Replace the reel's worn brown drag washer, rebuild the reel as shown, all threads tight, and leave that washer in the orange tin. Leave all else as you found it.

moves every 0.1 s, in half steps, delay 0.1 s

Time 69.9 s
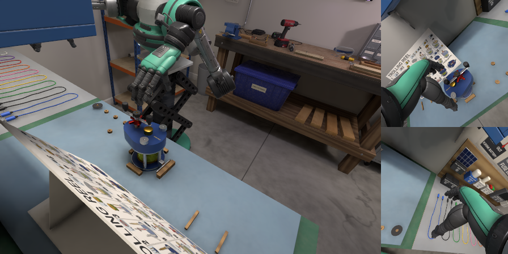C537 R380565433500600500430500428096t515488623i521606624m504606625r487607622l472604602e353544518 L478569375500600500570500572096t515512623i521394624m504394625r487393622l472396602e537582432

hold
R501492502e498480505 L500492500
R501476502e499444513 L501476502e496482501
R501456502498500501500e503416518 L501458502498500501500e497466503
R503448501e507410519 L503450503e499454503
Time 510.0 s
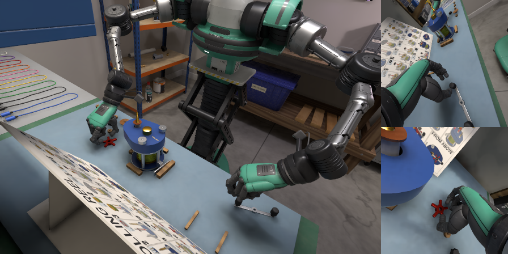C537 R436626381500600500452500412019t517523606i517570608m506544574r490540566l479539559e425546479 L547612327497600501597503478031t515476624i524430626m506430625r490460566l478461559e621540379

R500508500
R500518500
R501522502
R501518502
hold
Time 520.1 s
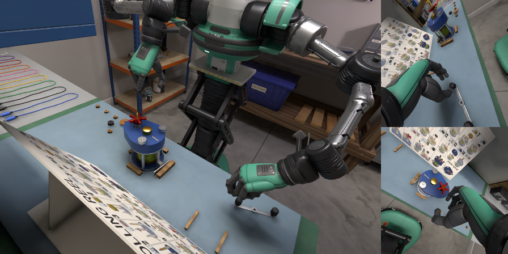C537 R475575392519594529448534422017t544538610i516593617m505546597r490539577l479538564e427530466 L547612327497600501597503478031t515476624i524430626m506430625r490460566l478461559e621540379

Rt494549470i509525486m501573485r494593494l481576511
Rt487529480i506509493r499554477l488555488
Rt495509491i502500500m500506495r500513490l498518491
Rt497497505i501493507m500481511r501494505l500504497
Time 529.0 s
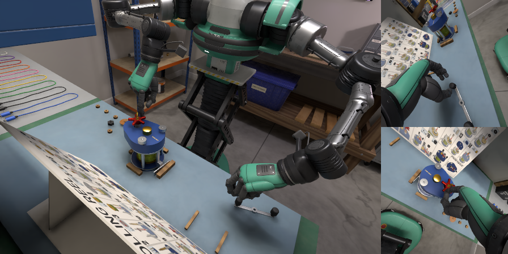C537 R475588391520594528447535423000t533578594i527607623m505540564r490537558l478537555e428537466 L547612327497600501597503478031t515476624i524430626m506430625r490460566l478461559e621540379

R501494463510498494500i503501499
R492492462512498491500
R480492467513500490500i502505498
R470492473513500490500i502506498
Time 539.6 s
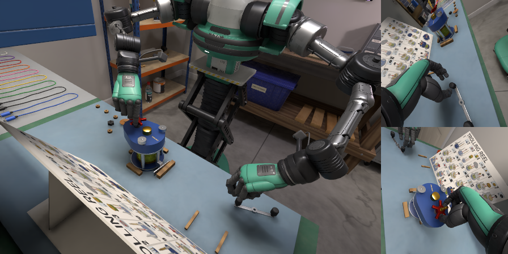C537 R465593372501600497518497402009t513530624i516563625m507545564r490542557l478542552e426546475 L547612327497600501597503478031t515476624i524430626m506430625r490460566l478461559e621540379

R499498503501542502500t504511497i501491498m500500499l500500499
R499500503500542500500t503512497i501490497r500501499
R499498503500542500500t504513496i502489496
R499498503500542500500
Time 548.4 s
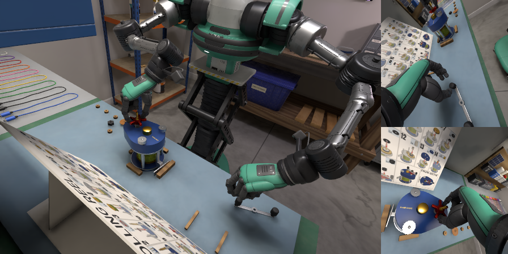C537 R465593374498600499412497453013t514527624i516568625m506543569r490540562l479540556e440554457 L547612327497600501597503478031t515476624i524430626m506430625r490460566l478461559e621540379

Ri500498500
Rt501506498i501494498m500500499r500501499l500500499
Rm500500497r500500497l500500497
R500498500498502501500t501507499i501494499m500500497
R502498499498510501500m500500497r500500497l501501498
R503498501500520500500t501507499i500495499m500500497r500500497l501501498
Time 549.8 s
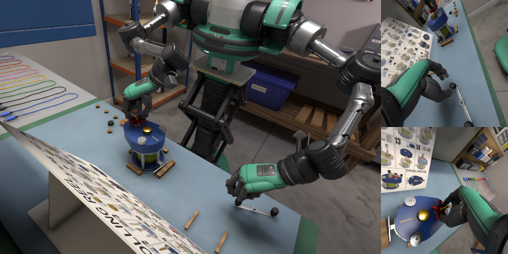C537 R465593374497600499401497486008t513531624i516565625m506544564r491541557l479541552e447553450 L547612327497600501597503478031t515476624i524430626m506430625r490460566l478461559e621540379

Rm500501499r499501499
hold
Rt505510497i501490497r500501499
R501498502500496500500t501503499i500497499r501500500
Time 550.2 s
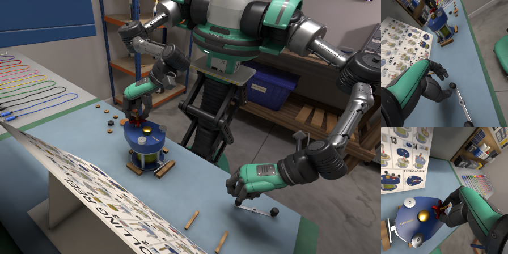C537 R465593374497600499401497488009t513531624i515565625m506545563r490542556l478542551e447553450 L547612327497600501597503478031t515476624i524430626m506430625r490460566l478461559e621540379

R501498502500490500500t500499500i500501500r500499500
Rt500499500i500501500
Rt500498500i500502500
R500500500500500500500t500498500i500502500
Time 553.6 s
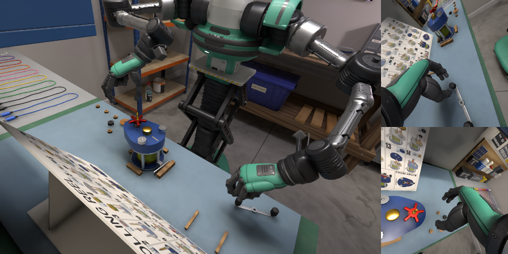C537 R453582387497600498407497465055t515514624i524584626m506584625r490540566l478539560e428535466 L547612327497600501597503478031t515476624i524430626m506430625r490460566l478461559e621540379

R446510549502474499500t500502500i500495500m500495500
R451518545500474500500t500502500i500494500m500495500
R458530540500474500500i500498500m500499500
R465540536500474500500t501507499i500495499m500496499r500501498l501500498
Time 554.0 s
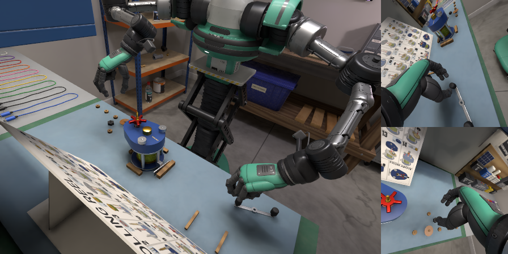C537 R443584396498600499414497449039t515521624i524575626m506574625r490540566l478539560e420535485 L547612327497600501597503478031t515476624i524430626m506430625r490460566l478461559e621540379

R471550529500474500500t500501500i500498500m500499500r500501500l501500500
R475558523500474500500t500499500i500499500r500500501
R481566518500474500500l500500501
R486574514500474500500
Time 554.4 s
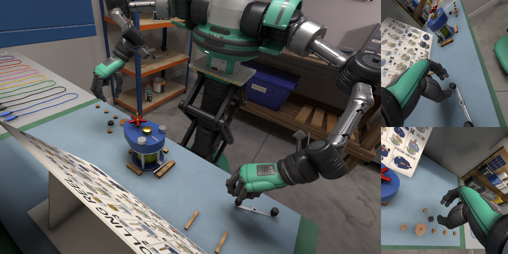C537 R435595403498600498428497431032t515524624i524571625m506572625r490540566l479539559e419537499 L547612327497600501597503478031t515476624i524430626m506430625r490460566l478461559e621540379

R487578511500474500500t500499500
R489576511498476501500
R491568510498478501500
R492556507500482500500
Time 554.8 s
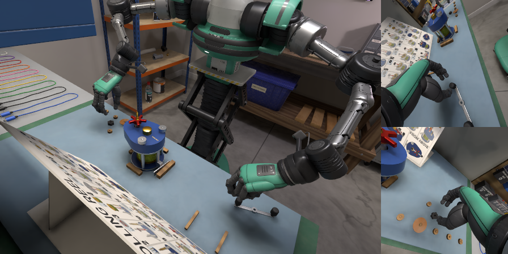C537 R432611406498600498442497419034t515522624i524571625m506572625r490540566l479539560e420540505 L547612327497600501597503478031t515476624i524430626m506430625r490460566l478461559e621540379

R494542507500486500500
R497528503498490501500e501500502
R498514501
hold
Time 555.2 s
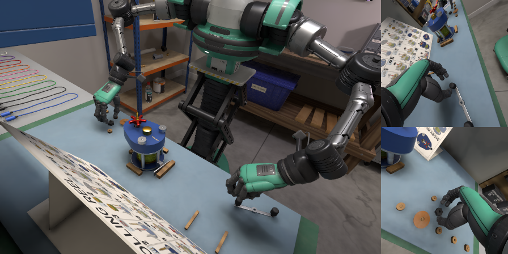C537 R431620407498600498452497413034t515522624i524571625m506572625r490540566l479539560e420542506 L547612327497600501597503478031t515476624i524430626m506430625r490460566l478461559e621540379

hold
hold
R498508501
R498518501501500497500
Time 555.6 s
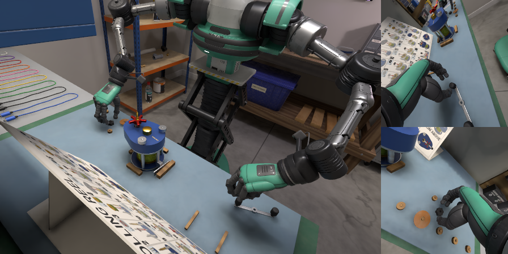C537 R431621407498600497452496412034t515522624i524571625m506572625r490540566l479539560e420542506 L547612327497600501597503478031t515476624i524430626m506430625r490460566l478461559e621540379

R498522501
R498518501t500503500i500497500m500497500
R500510500t500508500i500492500m500492500
R500504500t500503500i500497500m500497500
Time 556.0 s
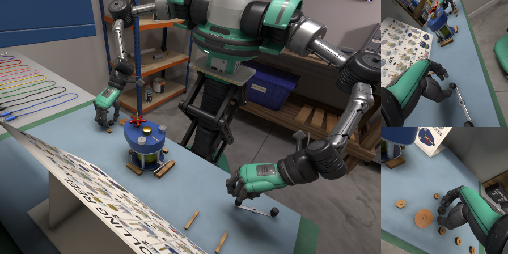C537 R431625407499600498452498412031t515524624i524569625m506570625r490540566l479539560e420544505 L547612327497600501597503478031t515476624i524430626m506430625r490460566l478461559e621540379

Rt500506499i500497499m500498499r500500499l500500499
Rt501510498i499495499m500496499r500500497l500500497
Rt501513497i499494499m500494498l501500497
Rr500500497
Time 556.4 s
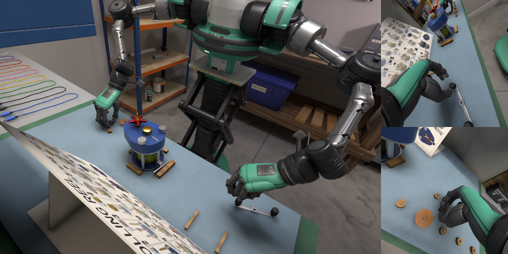C537 R431626407499600498452497412016t516533623i523563625m506565625r490540564l479539558e420544505 L547612327497600501597503478031t515476624i524430626m506430625r490460566l478461559e621540379

Rt500509498i499495499m500495499r500500497l501501497
hold
Ri500494498m500494498r500500497l500500498 L500502500
Rt501510497i500494498r500501497l500500498 L500512500
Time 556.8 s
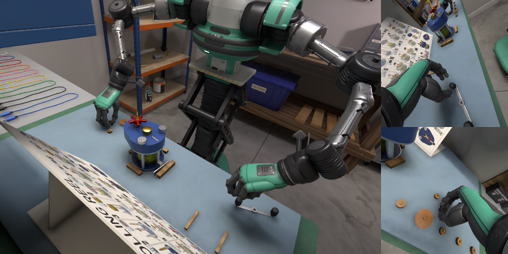C537 R431625407499600498452497412015t515533624i523563625m506564625r490540561l479540555e420544505 L547612327497600501597503478031t515476624i524430626m506430625r490460566l478461559e621540379

Rm500494498l500500498 L500522500
L500518500
Ri499495499r500501498l500501498
Rt500507498i499497499m500496499
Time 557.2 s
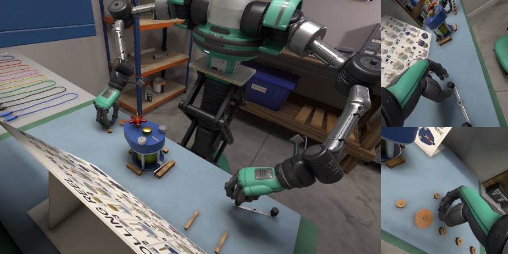C537 R431626407499600498452497412014t515533624i524562625m506563625r490541558l479540553e420544505 L547615327497600501597503478031t515476624i524430626m506430625r490460566l478461559e620541379

hold
Rr499501499l500501499 L500500500
L500512500
L500526500
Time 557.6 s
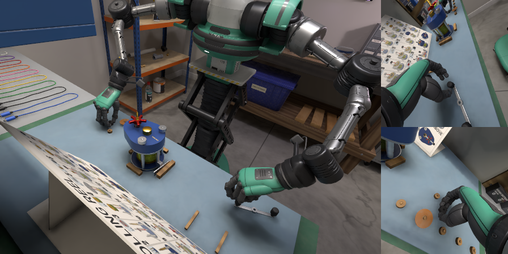C537 R431625407499600498452497412015t515533624i524562625m506564625r490542556l478541551e420544505 L547616327497600501597503478031t515476624i524430626m506430625r490460566l478461559e620541379

L501530502498502501500
L499524503t500497500i500504500m500503500
L500514500t500491500i500509500m500508500
Lt500495500i500505500m500504500
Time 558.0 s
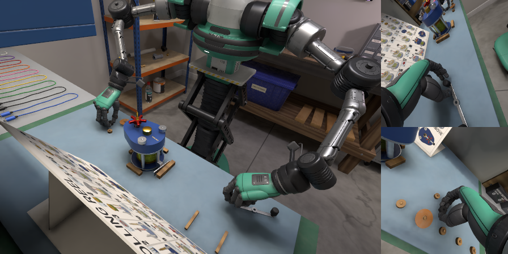C537 R431625407499600498452497412015t515533624i524562625m506564625r490542556l478542551e420544505 L547621327497600500597503477030t515476624i524431626m506431625r490460566l478461559e619544379

L500500500t500493499i499503499m500503499r500500499
Lt500499500i500503500m500502500r499500500
Lt500497500i500505500m500505500
Lt500497500
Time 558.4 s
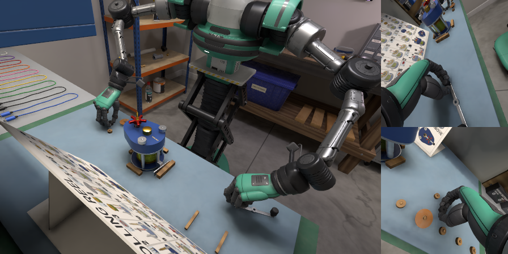C537 R431625407499600498452497412015t515533624i524562625m506564625r490542556l478542551e420544505 L547622327497600500597503477016t515468624i524438626m506437625r490460566l478461559e619544379

Lt500499500i500501500m500504500
Lt500493498i499504499m500502499r501500499
Lt501485495i499508497m500506497r501500497l501500497
hold
Lt501486495i499508497m499507497r500500497
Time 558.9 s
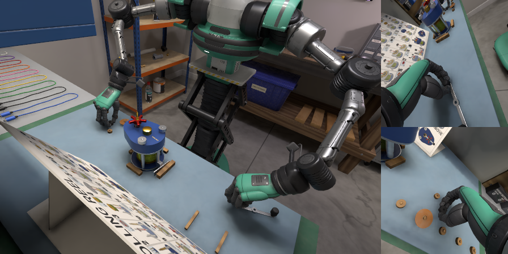C537 R431625407499600498452497412015t515533624i524562625m506564625r490542556l478542551e420544505 L547622327497600500597503477011t515466624i524441625m507440625r490460564l479461558e619544379

Lr500500497l501499498
L500496500t502485495l501499498
Rt501507498r500501500 L500484500i498508497r500500497l500500498
L498466501t502485495m500507497r500500497l500500498
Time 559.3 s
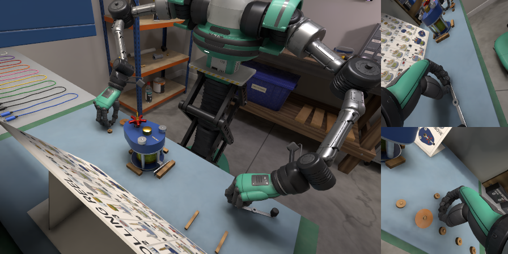C537 R431625407499600498452497412015t515533624i524562625m506564625r490542556l478542551e420544505 L547621327497600500597503477010t515466624i524441625m506440625r490460561l479460555e619544379

L496448501500502500500t502484495l500500498
L495432504502506499500r500499498l500499498
L493422505501506497500
L491416506500506500500t502483494i498509497m500508497r499499498l500499499
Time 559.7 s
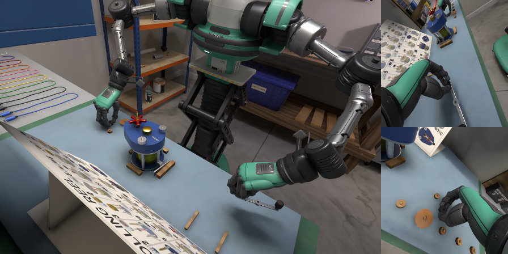C537 R431625407499600498452497412015t516533624i524562625m506564625r490543556l478542551e420544505 L546609327497600500597503475010t515466624i524441625m506441625r491459558l479459552e621540379

L491414506500508500500t502482494i498510497l500499499
L491414506500508500500t502481493m500509496r499499499e503472497
L488416507500508500500t502480493i497511496r500498499
L485416510502508499500
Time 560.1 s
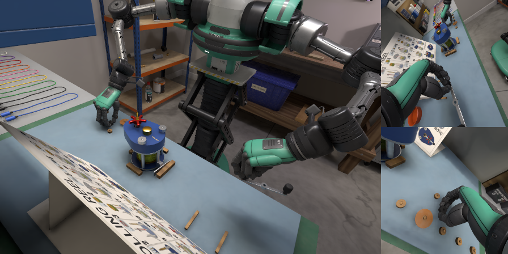C537 R431625407499600498452497412015t516533624i524562625m506563625r490543556l478542551e420544505 L544591329497600500595503469010t515466624i524442625m506441625r490458556l478458551e623535379

L476424516502508499500
L463432525500508500500
L447448536500508500500
L437462542500508500500
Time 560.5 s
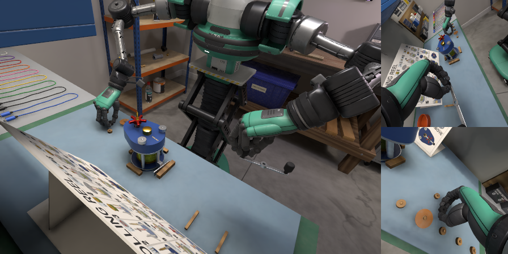C537 R431625407499600498452497412015t516533624i524562625m506563625r490543556l478542551e420544505 L540577332497600500593503465010t515466624i524442625m506441625r490457556l478458551e622532378

L432480546502508499500
L431492549502508499500e470498484
L431498549500508500500
L429498548500508500500
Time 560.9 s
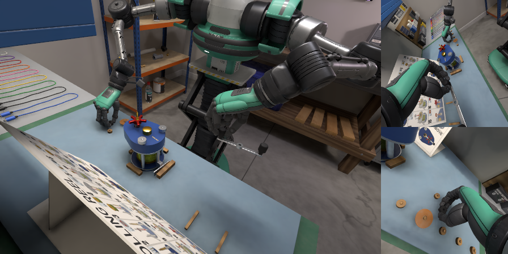C537 R431626407499600498452497412015t516533624i524562625m506563625r490543556l478542551e420544505 L524572343498600501591503458010t515466624i523442625m506441625r490457556l478458551e616532375

L429500548501506502500
L429500549501506502500
L431500549500506500500
L431498549498508501500e451498485
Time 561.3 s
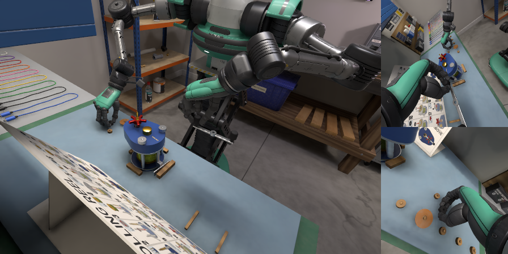C537 R431625407499600498452497412015t516533624i524562625m506563625r490543556l478542551e420544505 L508572354497600502589503454010t515466624i523442625m506441625r490457556l478458551e607533371

L429498549498508501500
L429498549500506500500
L431500549500506500500
L430500547501506502500
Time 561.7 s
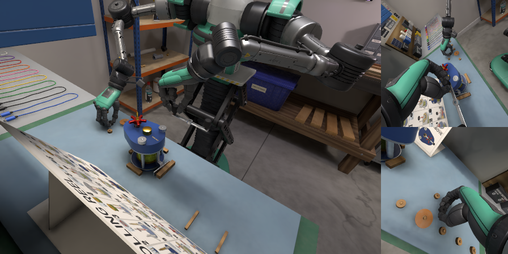C537 R431625407499600498452497412015t516533624i524562625m506563625r490543556l478542551e420544505 L493572364498600501586503449010t515466624i523442625m506441625r490457556l478458551e595533368

L430500547501506502500e438498496
L429500549500508500500e433494499
L429500549498508501500
R501500502 L431506549498506501500
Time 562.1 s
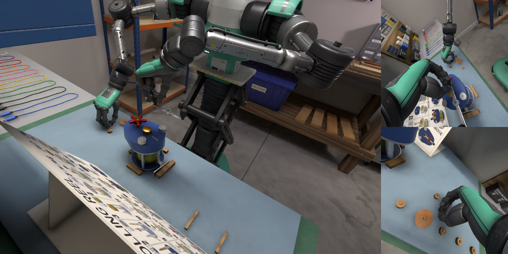C537 R431625407499600498452497412015t516533624i524562625m506563625r490543556l478542551e420544505 L478572374498600502583503444010t515466624i523442625m506441625r490457556l478458551e581533367

L432506546499506503500
L434508545501506502500
L446508538500506500500
L462506528e461496511
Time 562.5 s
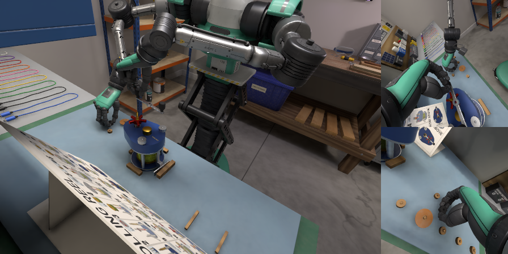C537 R431625407499600498452497412015t516533624i524562625m506563625r490543556l478542551e420544505 L463574384498600502580503441010t515466624i523442625m506441625r490457556l478458551e567534369

L482502514e483494505
hold
hold
hold
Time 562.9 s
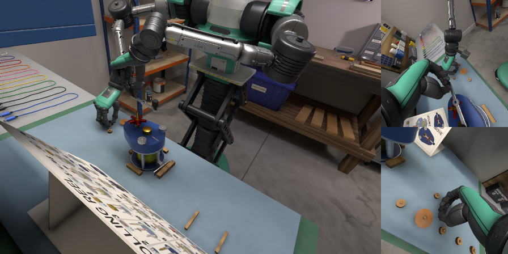C537 R431625407499600498452497412015t516533624i524562625m506563625r490543556l478542551e420544505 L460575387498600502580503440010t515466624i523442625m506441625r490457556l478458551e561534371

L490498480501502502500
L480500465
L480506467500502500500
L489512478
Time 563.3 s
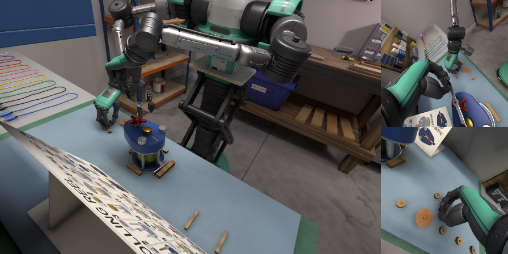C537 R431625407499600498452497412015t516533624i524562625m506563625r490543556l478542551e420544505 L457575382497600502579504439010t515466624i523442625m506441625r490457556l478458551e559534372

L496510489
Ri500497500m500495498
hold
hold
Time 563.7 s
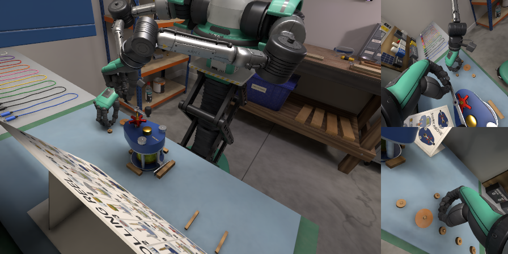C537 R431625407499600498452497412015t516533624i524562625m506563625r490543556l478542551e420544505 L456576380497600502579503439010t515466624i523442625m506441625r490457556l478458551e557535373

L502504499
L502508499
L502510499
L500508500
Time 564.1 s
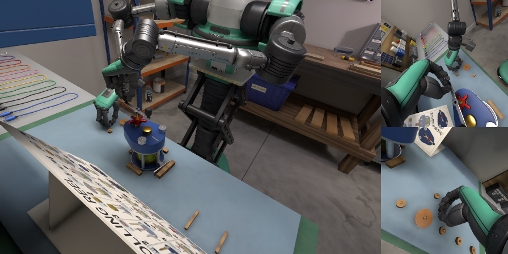C537 R431625407499600498452497412015t516533624i524562625m507563625r490543556l478542551e420544505 L456578380497600502579503439010t515466624i523442625m506441625r490457556l478458551e557536373

L500508500
L500508500
L500508500
L500508500
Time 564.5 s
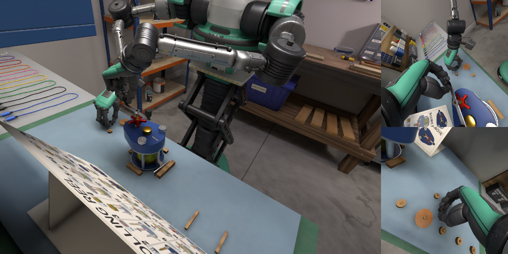C537 R431625407499600498452497412015t516533624i524562625m507563625r490543556l478542551e421544505 L456579380497600502579503439010t515466624i524441625m506441625r490457556l478458551e557536373

L502506499
hold
hold
hold
L500508500
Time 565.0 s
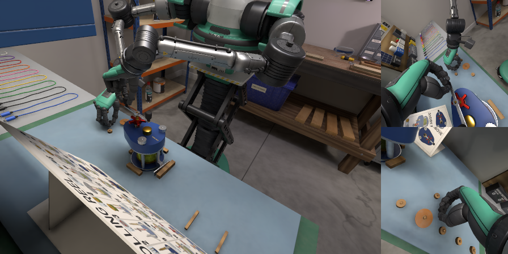C537 R431625407499600498452497412015t516533624i524562625m507563625r490543556l478542551e421544505 L456580380497600502579503439010t515466624i524441625m506441625r490457556l478458551e557537373

L500516500
L501518502
L500514500
L500508500
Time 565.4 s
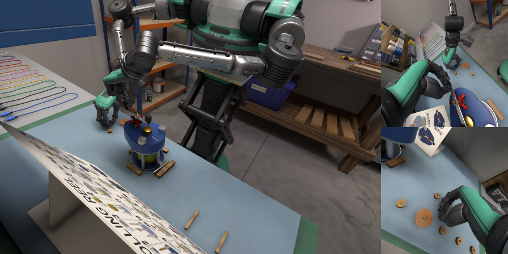C537 R431625407499600498452497412015t516533624i524562625m507563625r490543556l478542551e420544505 L456584380497600502579503439010t515466624i524441625m506441625r490457556l478458551e557538373

L500504500
hold
hold
Lt502485495i499508497m500507497
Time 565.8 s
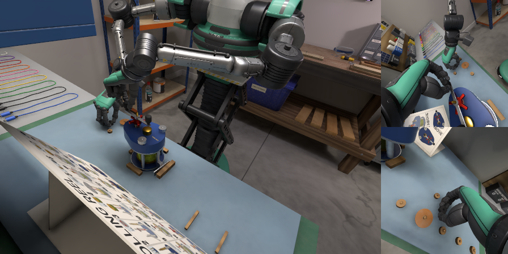C537 R431625407499600498452497412015t516533624i524562625m507563625r490543556l478542551e421544505 L456584380497600502579503439010t515466624i524441625m506440625r490457556l478458551e557539373

Lt501495499i500503499m500502499
Lt500501500i500499500m500499500
Lt500501500i499499500m500499500
Lt500502500i499498500m500499500
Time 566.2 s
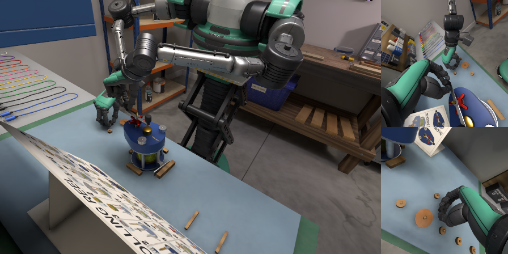C537 R431625407499600498452497412015t516533624i524562625m507563625r490543556l478542551e420544505 L456584380497600502579503439013t515467624i524440626m506439625r490457556l478458551e557539373

L500496500t500502500i499498500m500498500
L500484500t500506500i500494500m500495500r500501501l500501501e503486497
L500472500t500509500i500490500m500490500r500501502l500500503
L500468500i500492500m500493500r500502506l500501504
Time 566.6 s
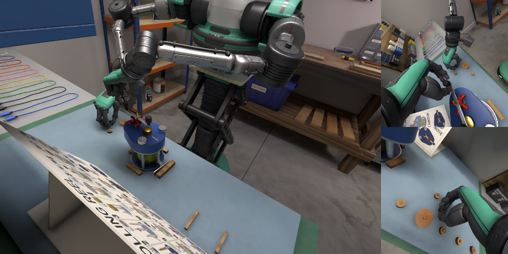C537 R431625407499600498452497412015t516533624i524562625m507563625r490543556l478542551e420544505 L456582380497600502579503439022t515471624i523435626m506435625r490458557l478459552e557538373

L501472502r500501504l501503504
Ll501502504
Lr500502503l501501504
L500500500r500502503
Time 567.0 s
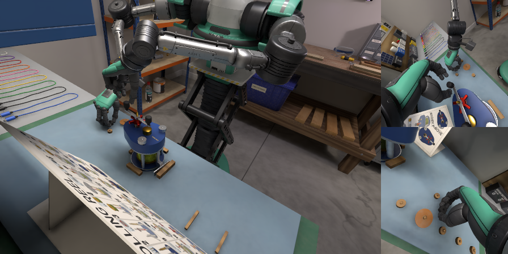C537 R431625407499600498452497412015t516533624i524562625m507563625r490543556l478542551e420544505 L456578380497600502579503439033t515477624i523429626m506429625r490459561l479461557e557535372

Lr500501503
L502496499l500500501
L510478498500490500500r500499501
L521460494500480500500r500499501
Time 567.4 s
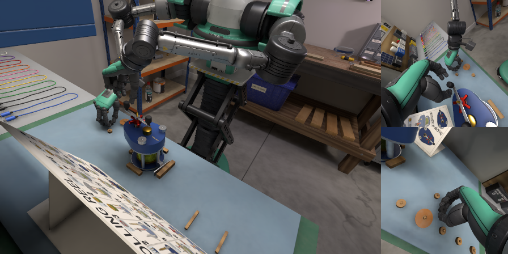C537 R431625407499600498452497412015t516533624i524562625m507563625r490543556l478542551e420544505 L457577380497600502579503439033t515477624i523429626m506429625r490461565l479461559e557535372

L545450484500466500500r500499501
L570452475500456500500
L589470469500454500500e610472480
L599488467500456500500
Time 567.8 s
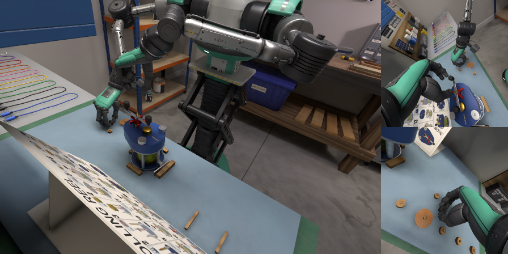C537 R431625407499600498452497412015t516533624i524562625m507563625r490543556l478542551e420544505 L468568376497600500593503463033t515477624i523429626m506429625r490460566l479461560e571531368

L601498467502458499500
L601500467501458497500
L601500467501458497500
L601500467502458499500
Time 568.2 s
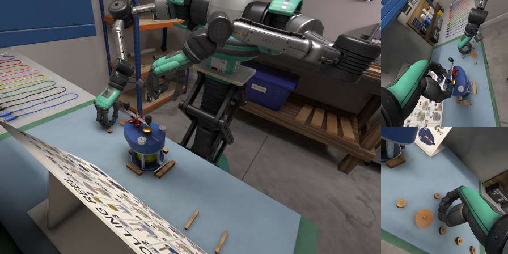C537 R431625407499600498452497412015t516533624i524562625m507563625r490543556l478542551e420544505 L487567369496600500599504490033t515477624i523429626m506429625r490460566l479461560e596528368

L601500467502456499500e600488536
L601500467501456497500e592486541
L594498467499460498500e582490545
L587500470499464498500
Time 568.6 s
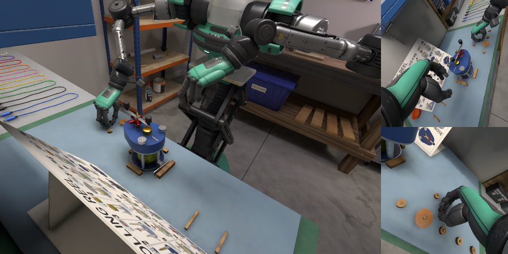C537 R431625407499600498452497412015t516533624i524562625m507563625r490543556l478542551e420544505 L509567362496600499597504522033t515477624i523429626m506429625r490460566l479461560e618526375

L568500475501472497500
L547500483501480497500
L522500491
hold
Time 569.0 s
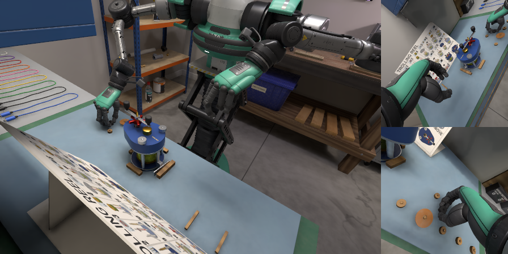C537 R431625407499600498452497412015t516533624i524562625m507563625r490543556l478542551e420544505 L524567357497600499590503544033t515477624i523429626m506429625r490460566l479461560e630525384

Rt502508498i499496499m499496499 L500500500500500500500
hold
hold
R501478497500488500500
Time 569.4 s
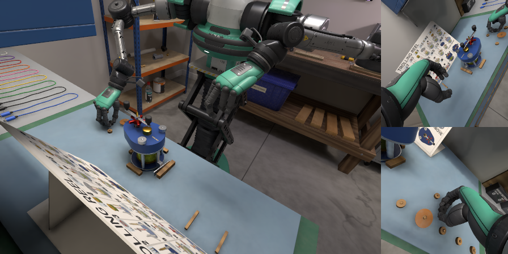C537 R431625407499600498452497412015t517533624i524562625m506563625r490543556l478542551e420544505 L525567357497600499590503544033t515477624i523429626m506429625r490460566l479461560e631525384

R504452494500474500500
R507424491500462500500
R509408490500452500500t500508497
R510396487500444500500t499510497i499495498m500496498
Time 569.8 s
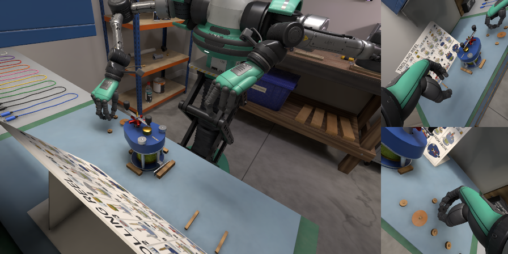C537 R432614406499600497471497404015t517533624i524562626m506563625r490543556l478542551e420539508 L525567357497600499590503544033t515477624i523429626m506429625r490460566l479461560e631525384

R512394487502442499500t499511497i499494498m500495498
R513394484501442497500t500511497e496460495
R517396478501438497500
R528404463499432498500
